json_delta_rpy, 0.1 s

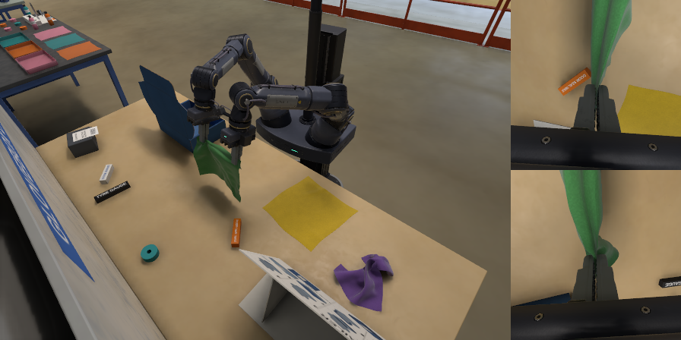R 600 -68 1025, 25 -3 -97, 96 -10 25, 2. L 618 113 1026, 26 -3 -97, -96 10 -26, 2. Base. Camera 1095 649 1675, -52 -49 -70, -64 77 -6

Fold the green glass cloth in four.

{"right": {"position": {"x": -2.0, "y": -0.1, "z": -4.0}, "grip": 0.00}, "left": {"position": {"x": -1.4, "y": 0.3, "z": -4.7}, "grip": 0.03}}
